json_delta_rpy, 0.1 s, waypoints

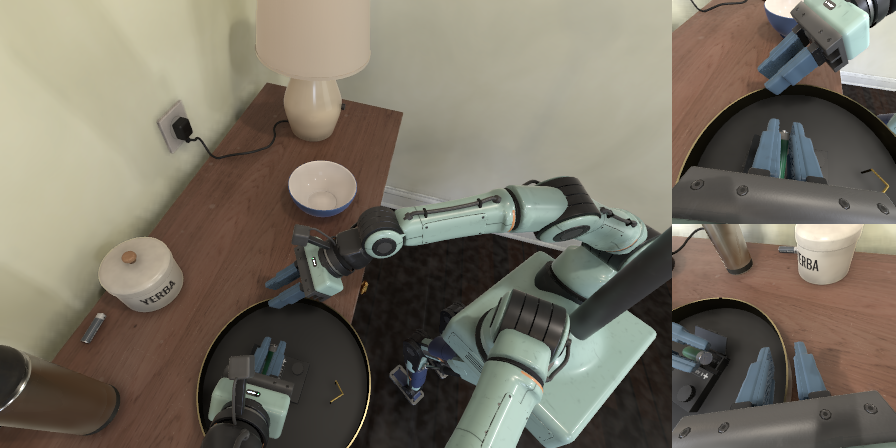R 249 519 75, 26 74 -62, 95 -32 0, 26. L 161 574 86, 60 -56 -57, -73 -68 -10, 14. Camera 6 601 626, 46 -38 -80, -56 -82 7

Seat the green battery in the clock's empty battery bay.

{"right": {"position": {"x": 3.4, "y": 8.9, "z": -17.8}, "rotation": {"roll": 0.4, "pitch": -0.1, "yaw": -0.2}, "grip": 0.27}, "left": {"position": {"x": 0.8, "y": 3.4, "z": -17.4}, "rotation": {"roll": 0.1, "pitch": 0.1, "yaw": 0.2}, "grip": 0.09}}
